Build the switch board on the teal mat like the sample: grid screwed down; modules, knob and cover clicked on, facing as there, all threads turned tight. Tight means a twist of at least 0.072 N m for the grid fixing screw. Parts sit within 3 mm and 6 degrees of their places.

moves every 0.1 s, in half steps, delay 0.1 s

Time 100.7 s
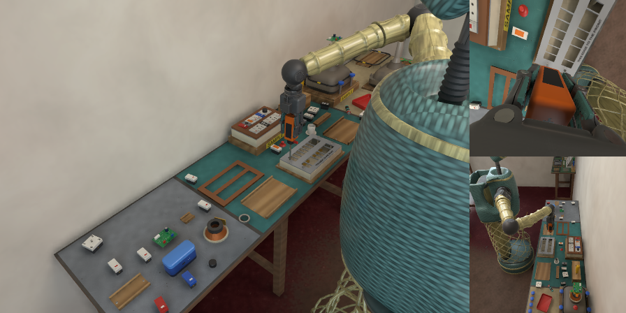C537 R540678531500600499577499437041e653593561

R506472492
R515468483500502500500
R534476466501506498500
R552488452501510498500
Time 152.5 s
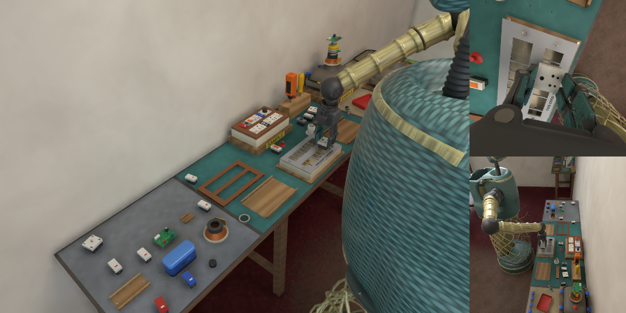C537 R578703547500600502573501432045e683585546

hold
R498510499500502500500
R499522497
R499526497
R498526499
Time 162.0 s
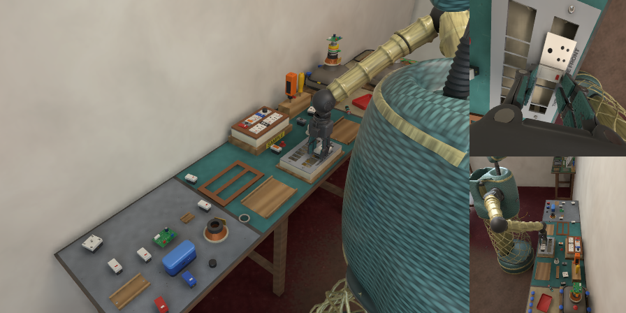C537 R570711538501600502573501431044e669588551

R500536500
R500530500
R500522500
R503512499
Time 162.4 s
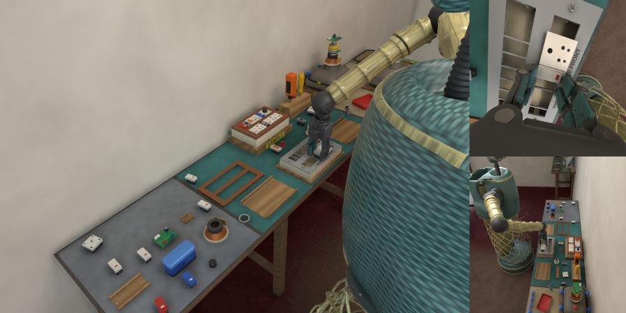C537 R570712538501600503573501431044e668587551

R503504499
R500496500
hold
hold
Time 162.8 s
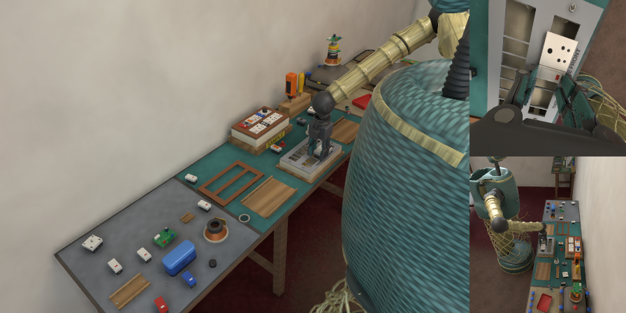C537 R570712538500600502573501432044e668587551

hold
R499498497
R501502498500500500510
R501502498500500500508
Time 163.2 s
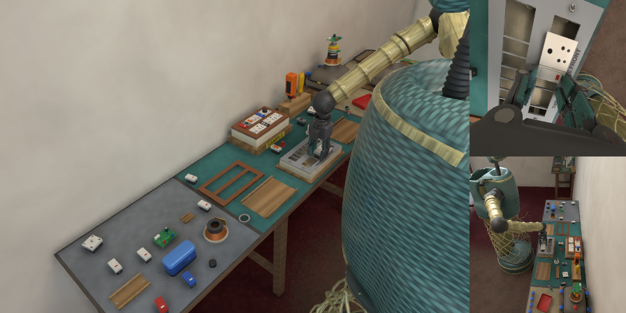C537 R570712538500600502573501432045e669587551

hold
hold
R500494500e507504499
R499472502e513492495
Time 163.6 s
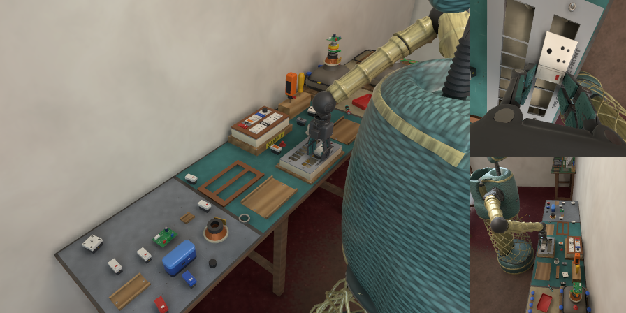C537 R570712538500600502573501431053e669588551

R503450512e520478490
R510452547500496500500e536480486
R522468584500494500500e538490485
R528486603498494499500e535500488
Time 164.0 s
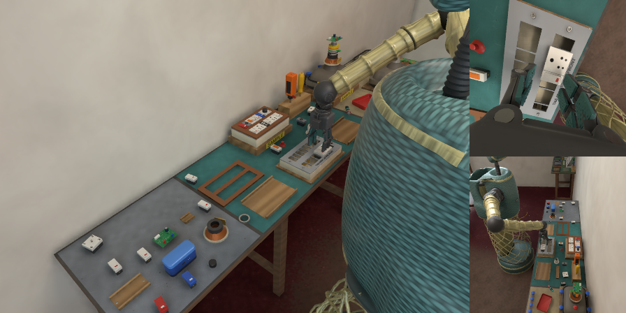C537 R572703545500600502574501433053e674584549

R528496607500494500500e527506491
R527500609500494500500e523508493
R528500607501494498500e512508497
R526500606503494499500e507508499
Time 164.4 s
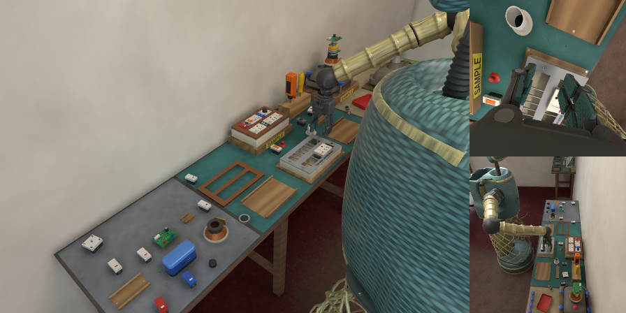C537 R580702572500600501577500437053e681585547

R526500606502492501500e502510501
R527500609502492501500e496510503
R528500607503494499500e491508505
R526498606503494499500e485514508
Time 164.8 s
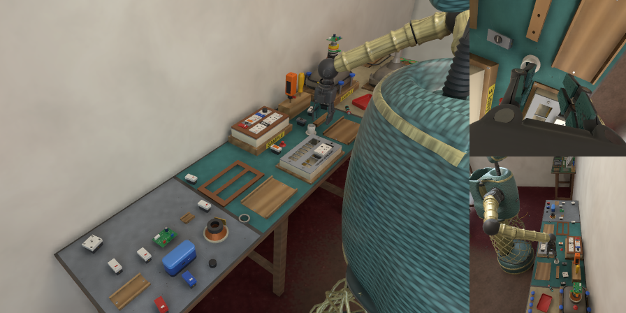C537 R585703593499600501580501441053e681587547

R525498608502494501500e482516509
R528500607502494501500e474516512
R527500609503494499500e470516512
R526500606503492499500e464524516
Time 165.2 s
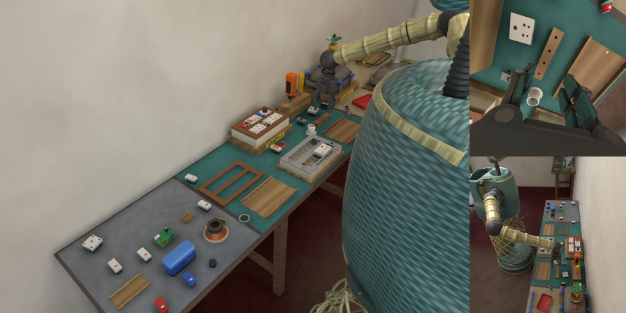C537 R593702620499600501583501445053e675591550

R526500606503492499500e459526516
R526506606503494499500e449530518
R524516601503494499500e445540518
R516534572
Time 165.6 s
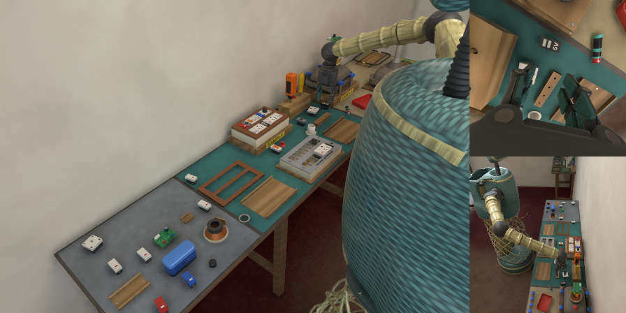C537 R598703640500600501586501449053e668596552

R509548542503498499500
R503538517
R498520504
hold
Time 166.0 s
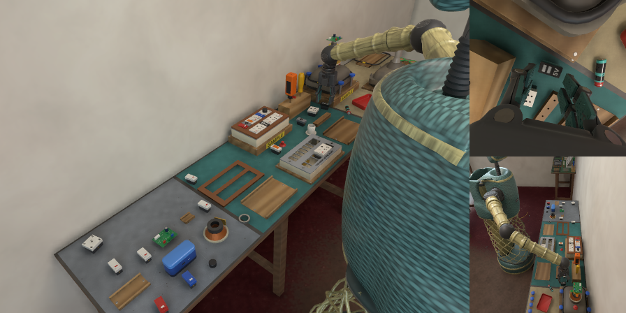C537 R601711649500600501587501450053e659604555

hold
hold
hold
R499512497
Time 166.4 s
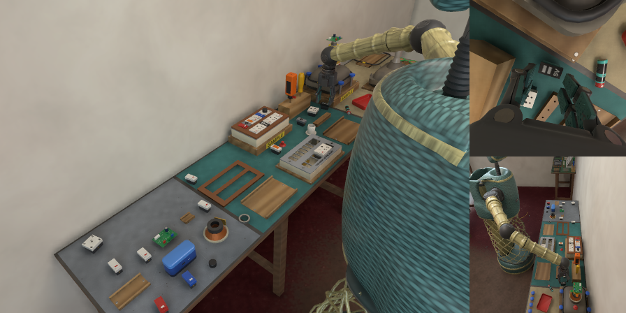C537 R601712649500600502587501450053e659605555

R501524498
R501528498
R499522497
R499510497
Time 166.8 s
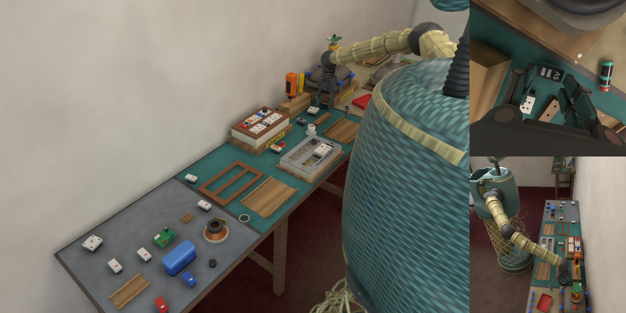C537 R601717648500600502587501450053e658607555

R498500499
R498498499500500500482
hold
hold
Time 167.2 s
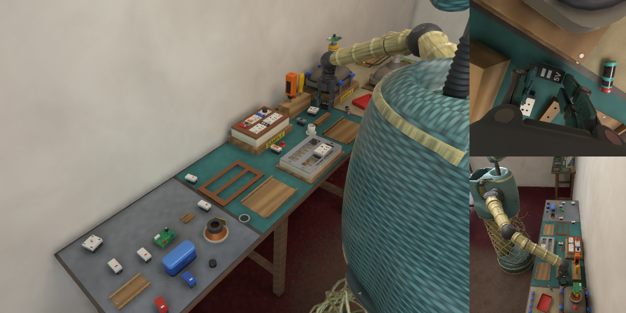C537 R601718648500600501587501450045e657608555

hold
R498494499
R498472499
R499446497
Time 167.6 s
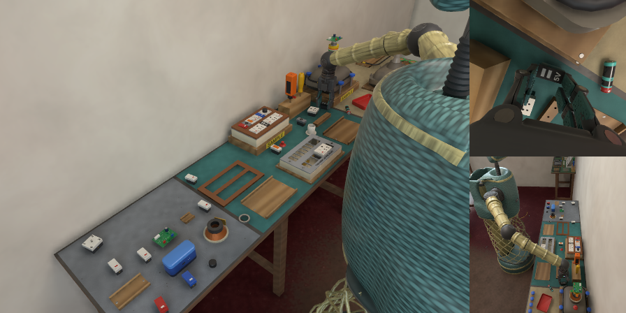C537 R601717648500600501587501450044e657608555

R499420488500502500500e530456492
R494410475e541452489
R484428446500504500500
R475458419498504499500
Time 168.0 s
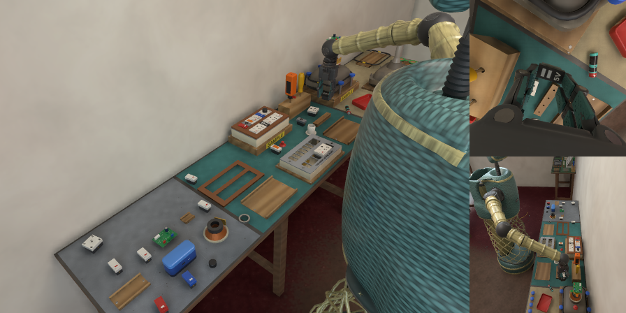C537 R599699643500600502586501449044e666596553

R472482402498504499500
R470492397497506501500e543476485
R469500394497506501500e538482485
R470500397497506501500e530486488
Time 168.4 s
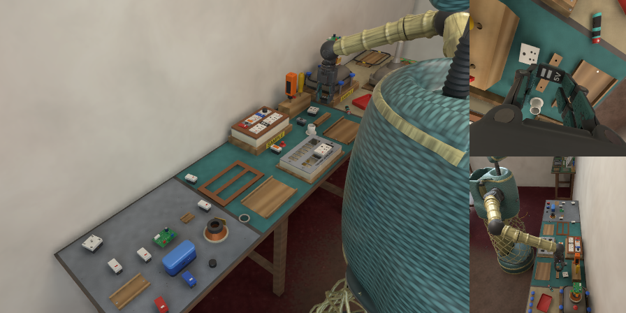C537 R593697624500600502584501446044e674590550

R468500396498506499500e526484488
R470500397498506499500e520484490
R468500396498506499500e515486492
R468498396497506501500e510486494
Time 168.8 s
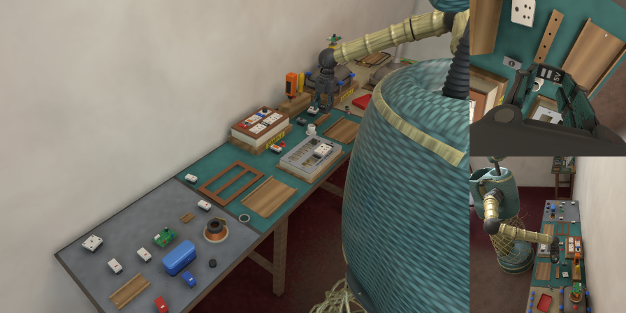C537 R586697599500600502581501442044e680586547

R470500397498506499500e506490496
R470500397498506499500
R470502397498506499500
R470500397499506502500e491490500
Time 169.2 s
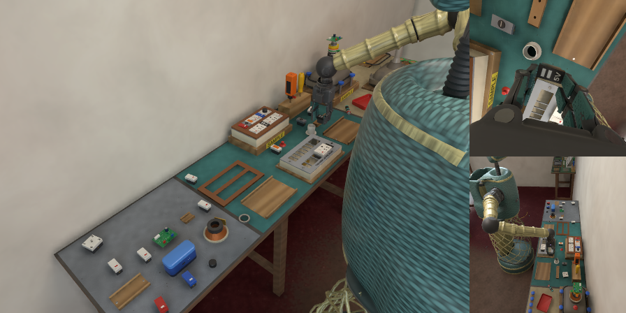C537 R580697579500600502579501439044e681584546

R468498396499506502500e490494502
R470500397498506499500e484494506
R469500398498506499500e471494508
R469502398498506499500e469492509
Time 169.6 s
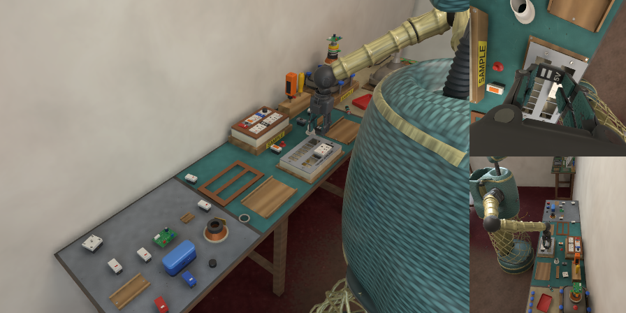C537 R572697554500600502575501434044e677581547

R470506401498506499500e461496512
R473514409499506502500
R480524437
R492530467
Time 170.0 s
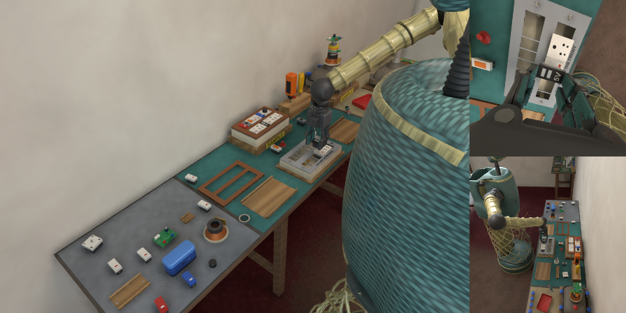C537 R567699537500600502573502432044e670580549

R497524488498500499500
R499512497
hold
R500500500
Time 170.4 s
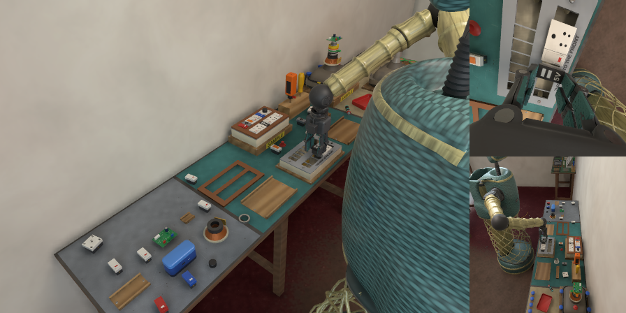C537 R566703534500600501573501432044e666582551

hold
hold
R499512497
R497522496
R497526496e493518505
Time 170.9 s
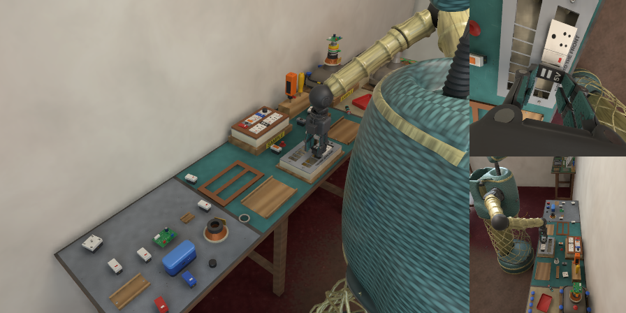C537 R566704534500600501573501432044e666582551

R498526499
R499528497
R499532497
R498532499
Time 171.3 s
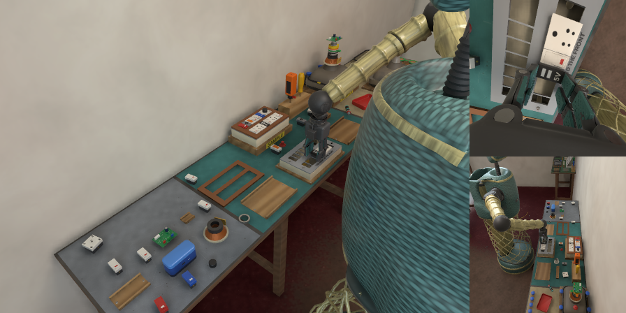C537 R566711534501600502573501432044e662586552

R498534499
R498532499
hold
R499522497e513518502
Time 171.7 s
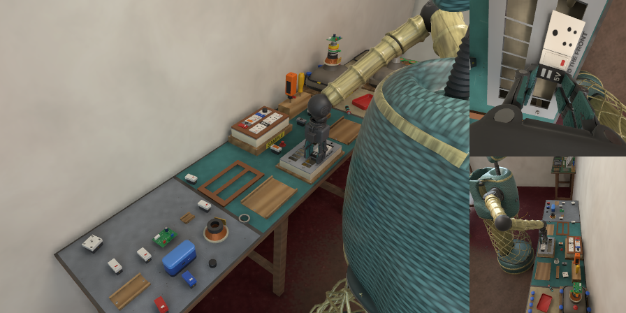C537 R566712534502600503573501431045e661586553

R499512497
R499504497
R498496499
hold
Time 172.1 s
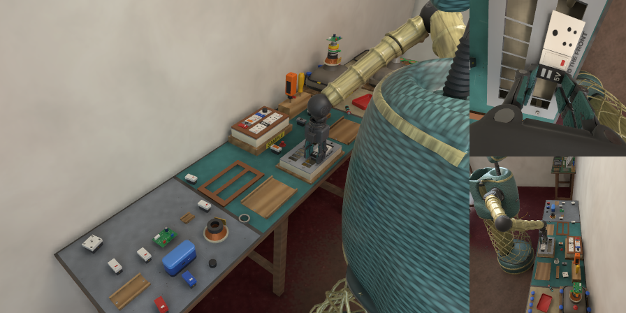C537 R566712534501600503573501432044e662586553

hold
R499496497
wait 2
R499498497
R496500498499500502510
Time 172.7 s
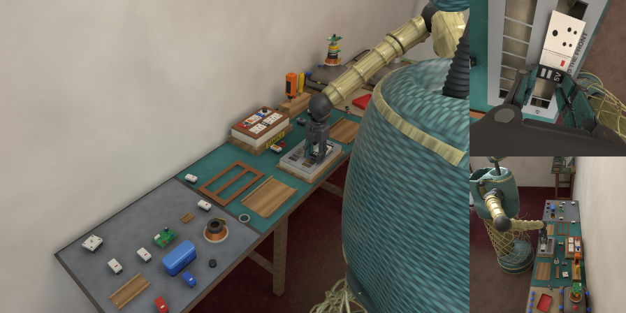C537 R566712534500600502573501432044e663586552

R496502498499500502508
hold
R500500500
R500494500
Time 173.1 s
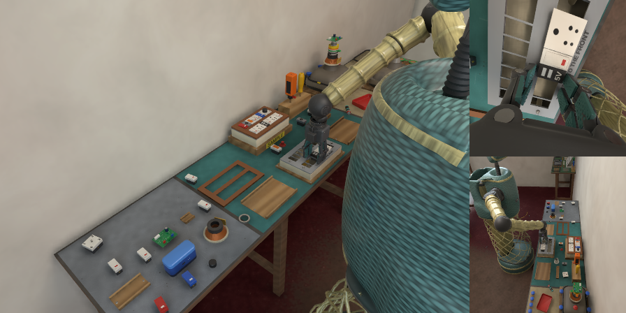C537 R566712534500600502573501432053e663587553

R501470503
R502446510e523476489
R507436541501498498500e540474486
R513440573501496498500e544478483
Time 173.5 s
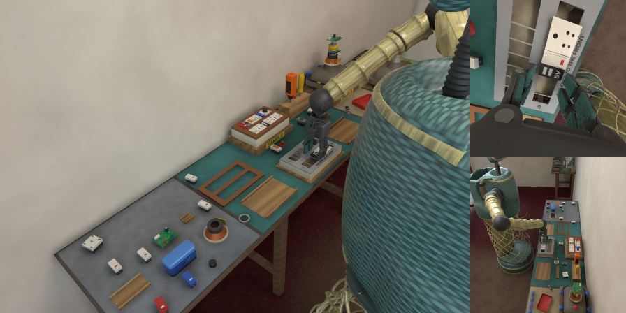C537 R566706535499600502573502432053e666583551

R515448596500496500500e539480483
R515456603500494500500e536488486
R516460604500494500500e528494489
R516460604500494500500e520494492
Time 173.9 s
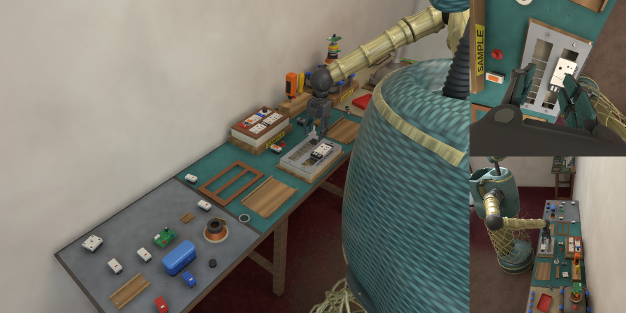C537 R570694557500600501576501435053e676579547

R516460604501494498500e516496494
R515460603501494498500
R516460604502496501500
R516458604502496501500
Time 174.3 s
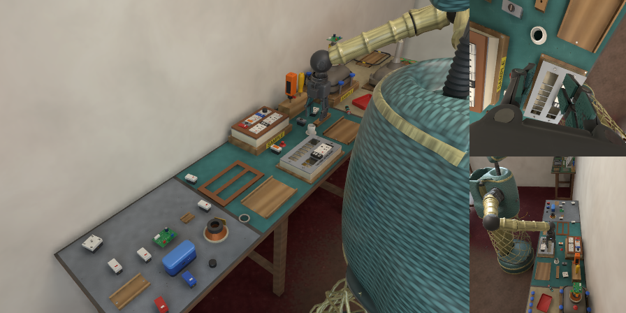C537 R574686577500600501578500438053e678579546

R516460604503494499500e492500503
R515460603503494499500e487502505
R515462603501494498500e481500506
R515458603500494500500
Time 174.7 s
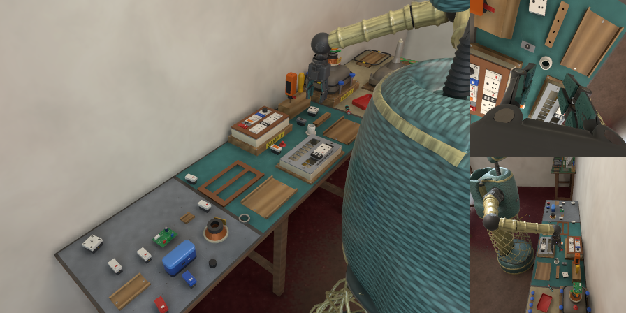C537 R578677600500600501581501441053e677578547

R515460603502494501500
R516462604503494499500
R517472602503496499500e460510514
R514492596503496499500e457520515
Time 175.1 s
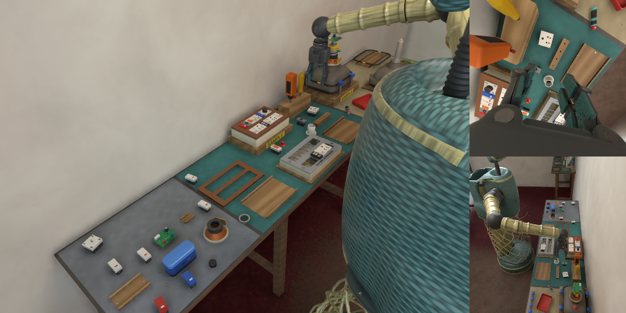C537 R582667625500600501584501445053e669578549

R511540570503496499500e461534517
R503586535e470544516
R499612511e478550514
R498614499e480550513
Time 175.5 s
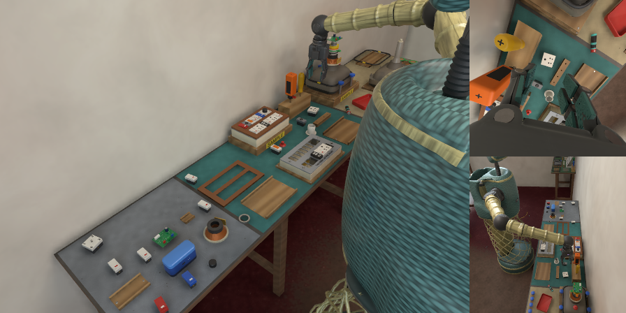C537 R584679638500600501585501447053e661587553

R500616496e481552511
R499612497e480554510
R497596496
R497576496
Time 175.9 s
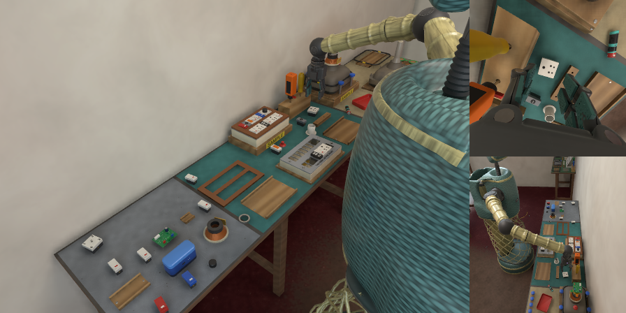C537 R584700639500600501585501447053e658596555

R500544496
R500520496
hold
hold
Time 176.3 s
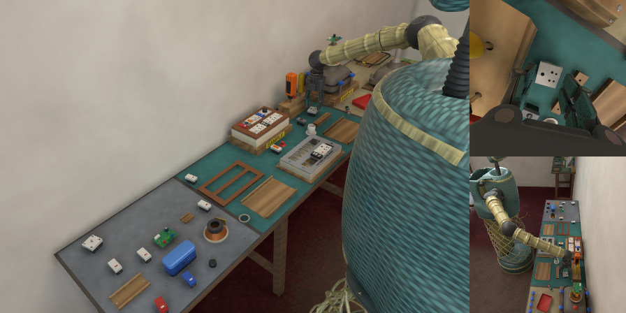C537 R584712638500600502585501447053e655601555

hold
R498512499
R498524499
R498528499
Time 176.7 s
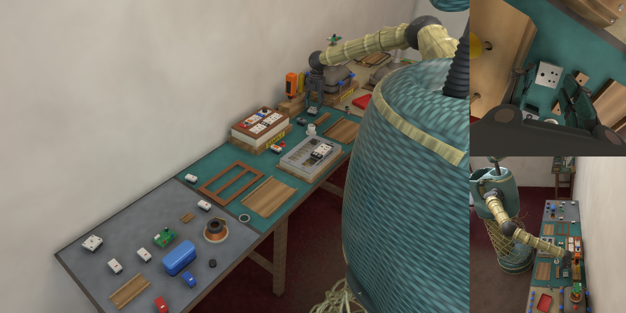C537 R584713638500600502585501447053e654602556

R500522500
R501512498
hold
hold
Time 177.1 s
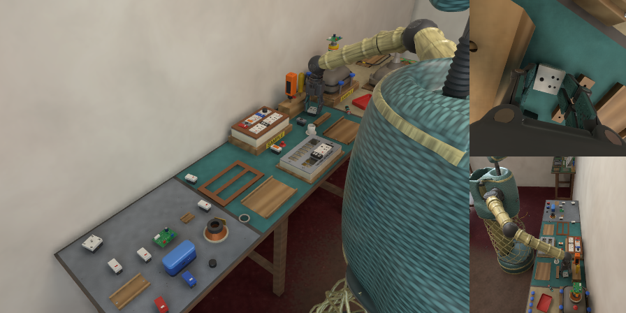C537 R584718638500600502585501447053e653604556

R498498499500500500482
hold
hold
hold
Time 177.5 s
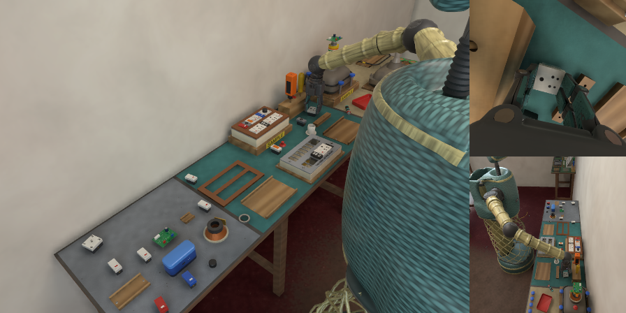C537 R584718638500600502585501447045e653604556

R500494500
R500470500
R499442497e520474496
R499414497e525462494
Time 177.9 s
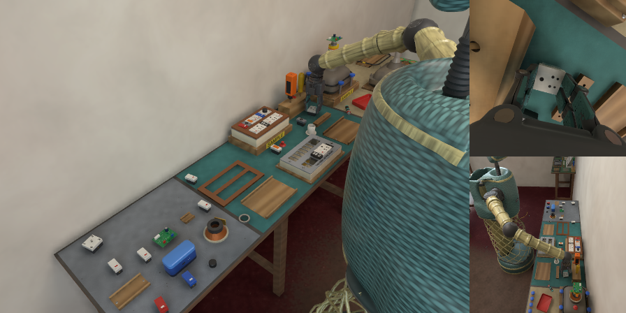C537 R584716639500600502585501447045e653603556

R499396497e526452493
R500386500e522444491
R500388500e518448491
R498388499e516450490
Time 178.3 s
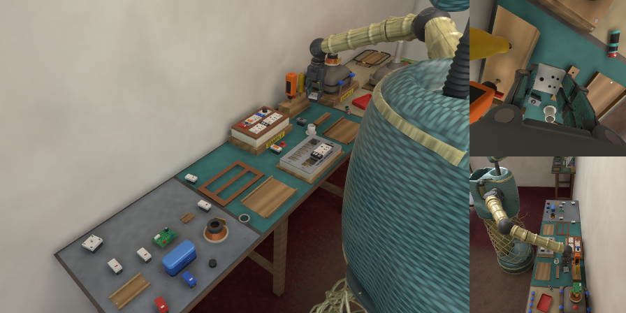C537 R584695638499600502585502447045e659593554

R498392495e516454490
R495400478e522452486
R492416456500502500500e532456484
R484458428500504500500e536468484
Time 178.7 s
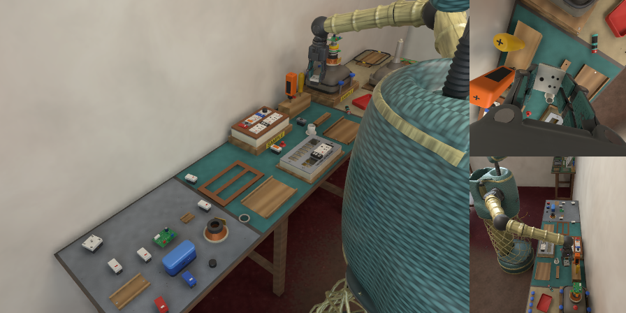C537 R584672637500600502585501447045e664582551

R482502405498506499500e538482485
R479528396498506499500e535492488
R477532396498506499500e532496489
R478534394e527498491
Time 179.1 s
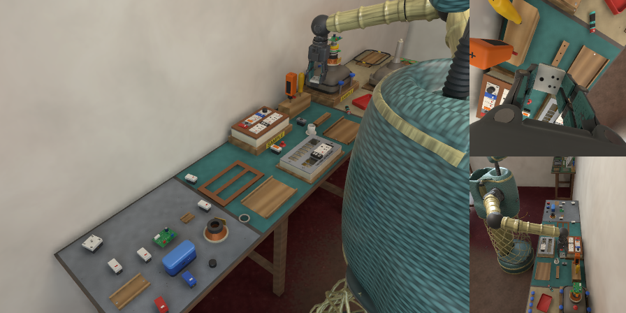C537 R580669618500600503583502444045e673577548

R478532394497504501500e521500493
R480534395497506501500e516500494
R480534395498506499500e511500496
R478534394500506500500e507504499
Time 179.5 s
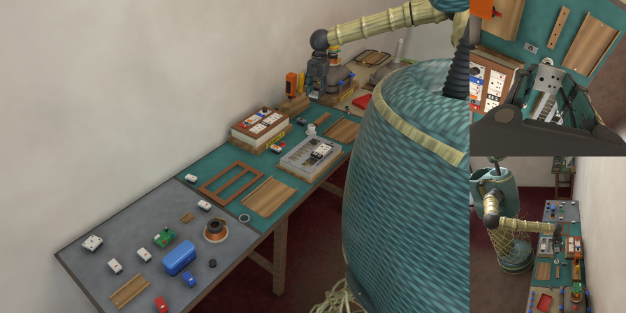C537 R575676595500600502580501441045e677576546

R478534394497506501500
R479532396497504501500
R479532396498504499500
R479532396500506500500e481502506
